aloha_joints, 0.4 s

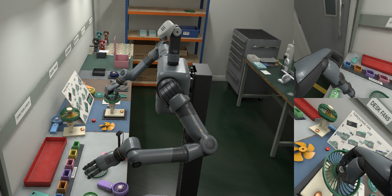R joints 5 97 -53 93 -30 9 118, 464 -483 145, 0 0 -100, 99 16 0, 32, tips 16 22 123, 26 70 124, 6 71 124, -13 42 57. L joints -42 30 31 122 -119 43 -145, 395 404 233, 45 -46 -76, -71 -70 1, 96, tips 17 13 122, 29 -106 123, 6 -107 125, -18 -107 121. Torso joints 779. Base. Camera 143 1462 1128, 2 -90 -44, -100 -5 4
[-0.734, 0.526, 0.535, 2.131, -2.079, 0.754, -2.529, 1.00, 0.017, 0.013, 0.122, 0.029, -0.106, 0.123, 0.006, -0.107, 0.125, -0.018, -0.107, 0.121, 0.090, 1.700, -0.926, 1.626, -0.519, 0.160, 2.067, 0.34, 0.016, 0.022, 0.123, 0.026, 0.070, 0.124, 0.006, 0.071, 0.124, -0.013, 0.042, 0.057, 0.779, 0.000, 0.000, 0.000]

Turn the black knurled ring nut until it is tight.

[-0.732, 0.527, 0.535, 2.129, -2.081, 0.755, -2.527, 1.00, 0.017, 0.013, 0.122, 0.029, -0.106, 0.124, 0.006, -0.107, 0.125, -0.018, -0.107, 0.121, 0.436, 1.752, -1.322, 1.673, -0.649, 0.034, 2.377, 0.18, 0.019, 0.037, 0.120, 0.025, 0.063, 0.123, 0.006, 0.064, 0.122, -0.013, 0.042, 0.057, 0.779, 0.000, 0.000, 0.000]
